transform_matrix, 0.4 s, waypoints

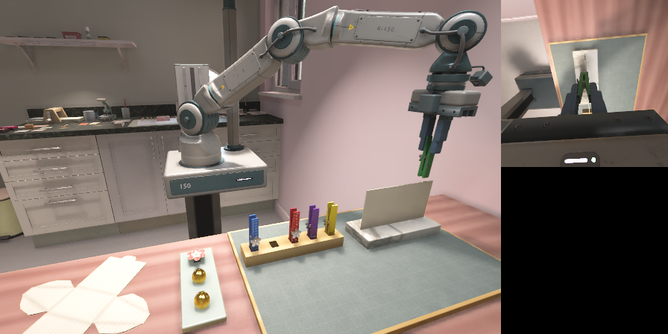R 529 475 221, -1 0 -100, 100 1 -1, 17. Base. Camera 925 -54 363, -91 25 -33, 27 96 -1
matrix: -0.012 1.000 -0.006 0.529 1.000 0.012 -0.005 0.475 -0.005 -0.006 -1.000 0.221; gripper: 0.017
base: 0.000 0.000 0.000

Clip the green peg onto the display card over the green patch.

matrix: -0.012 1.000 -0.004 0.529 1.000 0.012 0.000 0.479 0.000 -0.004 -1.000 0.221; gripper: 0.016
